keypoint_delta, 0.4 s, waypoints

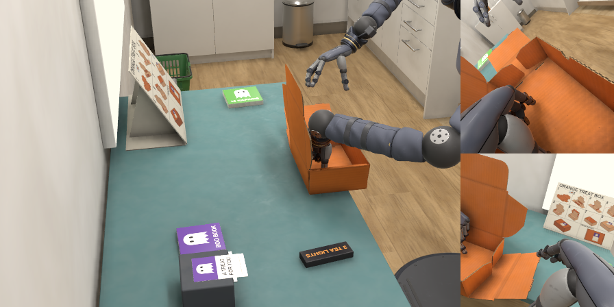R 277 806 1812, -14 89 -44, -97 -20 -10, 96, tips 15 -12 123, 21 101 126, 4 106 125, -13 107 122, -28 105 102. L 219 925 1508, 0 100 0, 1 0 -100, 65, tips 15 7 125, 15 -101 125, 6 -44 74, -10 -40 66, -21 -39 59. Base. Camera 952, -2 50 87, 100 4 0

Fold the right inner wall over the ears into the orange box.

R500500500477495498524505503t500500500i495504498m501440465r502440472l505450497 L500500500500500504500500495t500500500i500500500m500500500r500500500l500500500
